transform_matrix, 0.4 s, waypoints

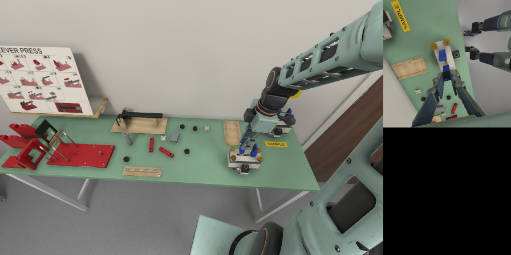R 399 59 184, -2 10 -100, -98 -22 0, 19. Base. Camera -7 157 712, 61 18 -77, 29 -96 0
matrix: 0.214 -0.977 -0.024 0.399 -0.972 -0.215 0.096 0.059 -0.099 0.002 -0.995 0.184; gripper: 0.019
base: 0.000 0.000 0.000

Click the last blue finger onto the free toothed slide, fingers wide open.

matrix: 0.213 -0.977 -0.021 0.397 -0.973 -0.214 0.086 0.058 -0.088 0.002 -0.996 0.181; gripper: 0.010
